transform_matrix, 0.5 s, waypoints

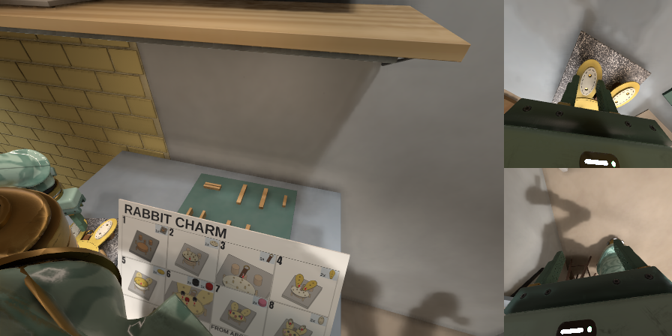R 334 -398 83, 21 1 -98, -83 -52 -18, 91. L 89 653 71, 0 0 -100, 81 -58 0, 32. Base. Head 40 41. Camera 116 54 604, 58 48 -66, 64 -77 0
right matrix: 0.512 -0.834 0.207 0.334 -0.853 -0.521 0.009 -0.398 0.101 -0.181 -0.978 0.083; gripper: 0.091
left matrix: 0.583 0.812 -0.001 0.089 0.812 -0.583 -0.004 0.653 -0.004 0.001 -1.000 0.071; gripper: 0.032
base: 0.000 0.000 0.000
head: 0.699 0.721

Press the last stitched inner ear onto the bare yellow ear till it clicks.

right matrix: 0.512 -0.834 0.207 0.334 -0.853 -0.521 0.008 -0.398 0.101 -0.181 -0.978 0.083
left matrix: 0.583 0.812 -0.002 0.089 0.812 -0.583 -0.005 0.653 -0.005 0.002 -1.000 0.079; gripper: 0.034
head: 0.696 0.721
